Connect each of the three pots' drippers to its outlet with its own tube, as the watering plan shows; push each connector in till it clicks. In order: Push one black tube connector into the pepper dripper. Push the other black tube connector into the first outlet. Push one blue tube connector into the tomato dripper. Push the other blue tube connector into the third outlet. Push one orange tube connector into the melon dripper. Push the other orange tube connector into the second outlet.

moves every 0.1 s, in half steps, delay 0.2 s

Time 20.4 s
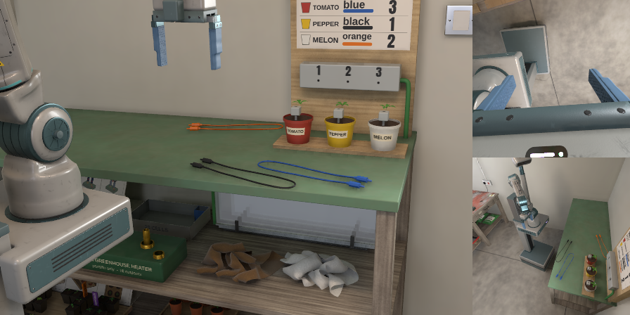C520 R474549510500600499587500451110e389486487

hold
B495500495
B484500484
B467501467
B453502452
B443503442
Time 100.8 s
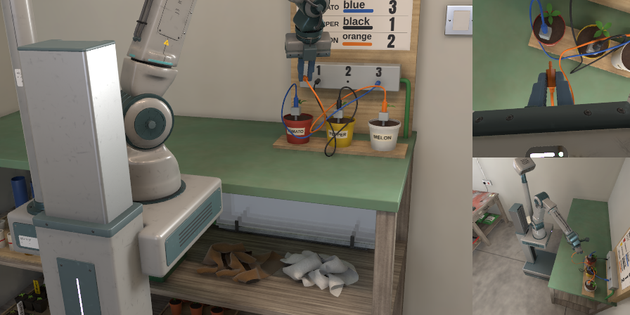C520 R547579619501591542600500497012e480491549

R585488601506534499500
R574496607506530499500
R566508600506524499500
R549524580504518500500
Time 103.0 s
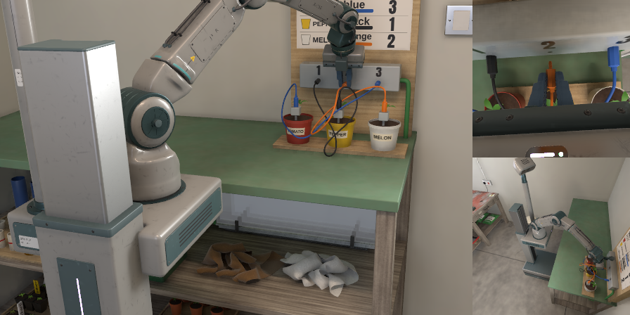C520 R576593658515589544594500467012e502519578

R503500510
R503498510
hold
hold
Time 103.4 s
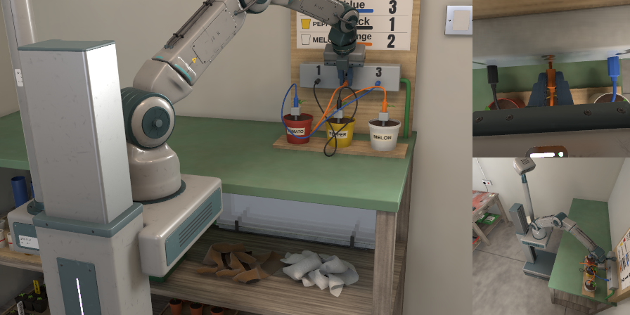C520 R577593661516588544594500466012e503520579

R501498502
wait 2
R502498508
R506498513
R506500517
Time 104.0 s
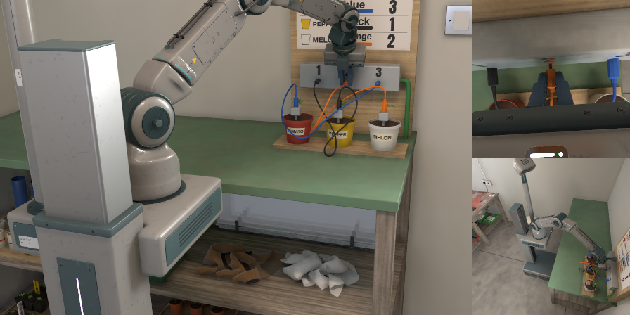C520 R577593661516588544594500466012e503521580

R507500519
hold
hold
R503500510
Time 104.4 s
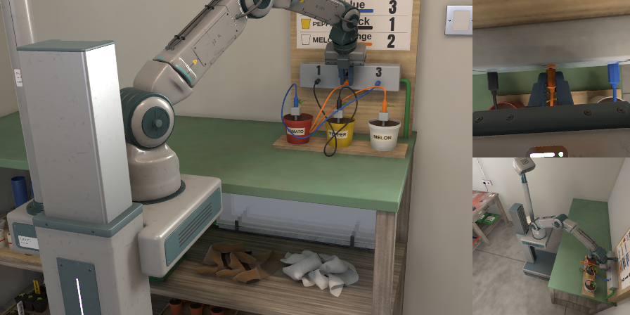C520 R578593663515589544594500467012e504523581

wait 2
R502500503
R498500497
hold
R498500497
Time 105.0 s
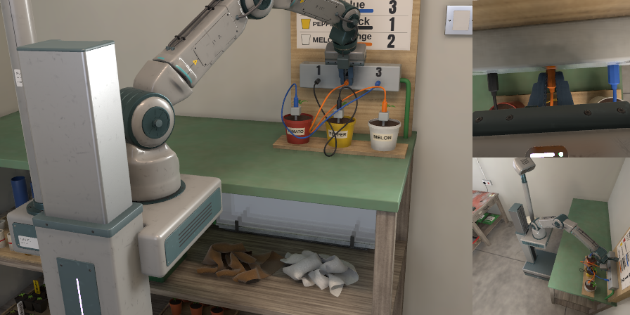C520 R577593663516589544594500466012e503522581

hold
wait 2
R499500498498498501517
R499498498
R500496500
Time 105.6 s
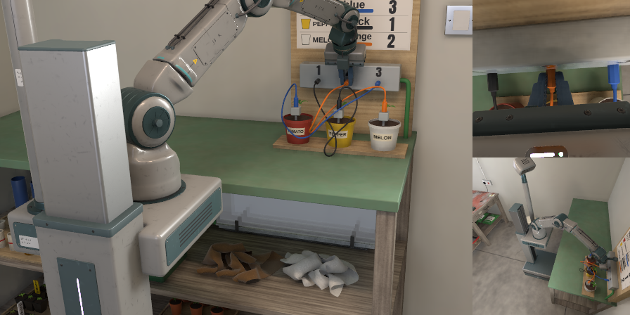C520 R577593663516588545594500466014e503522581

R498488497
R497478490
R492460479
R488448465500500500540
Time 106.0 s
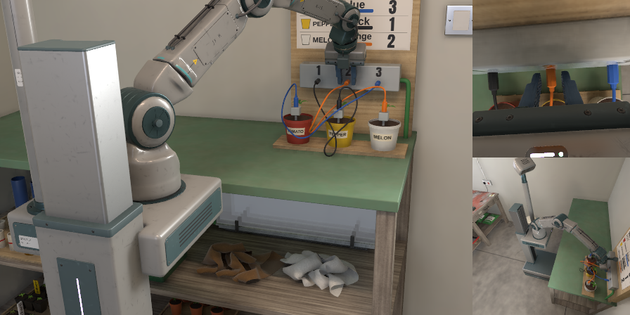C520 R577593663515588544594500467029e503522581

R480442444500500500540
R474444422500500500540
R466450401500500500540e451422434
R461458386500500500535e444424427
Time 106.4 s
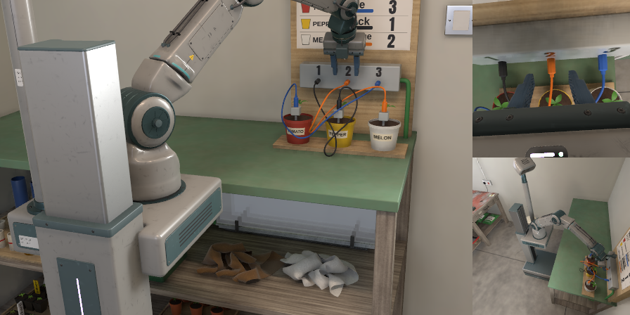C520 R574582654516588544594500467069e497510572

R458462381
R458464381
R461466390
R466472401
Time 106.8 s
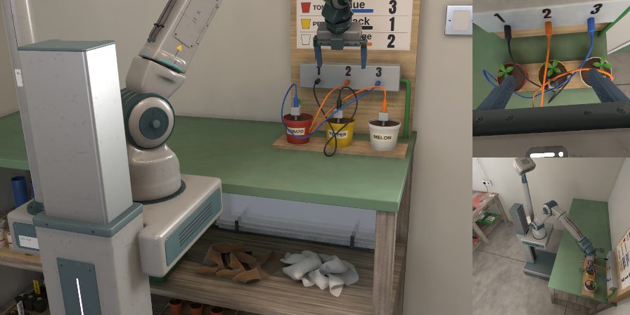C520 R567574632516588545594500467110e486496556

R475480428
R484488454
R494494478
hold
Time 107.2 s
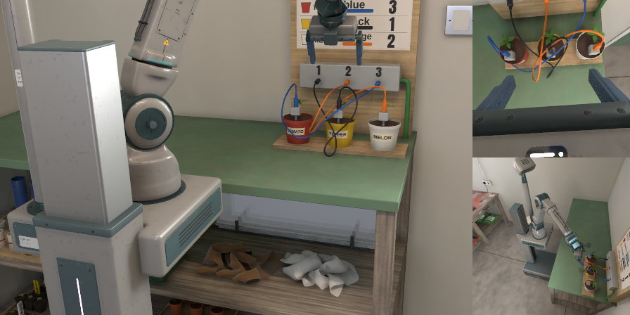C520 R560568614516588545594500467110e477490547

hold
hold
hold
hold
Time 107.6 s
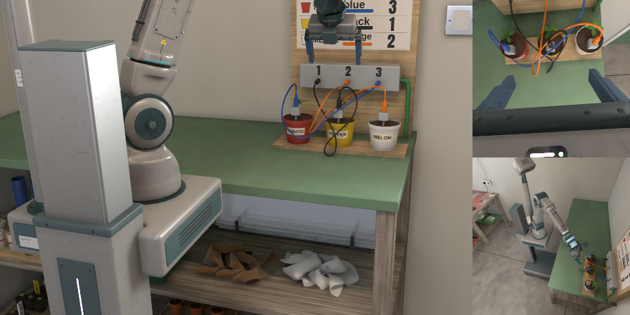C520 R560568613516588545594500467110e477489547

hold
hold
hold
hold
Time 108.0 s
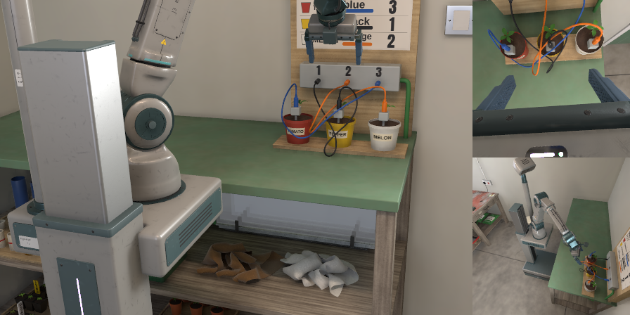C520 R560568613515588545594500467110e477490547

hold
hold
hold
hold
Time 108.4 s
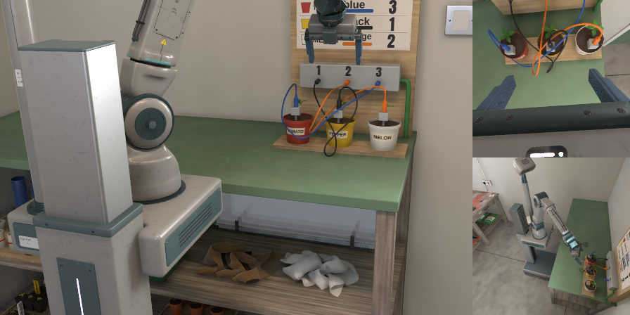C520 R560568613516588545594500467110e477490547

done
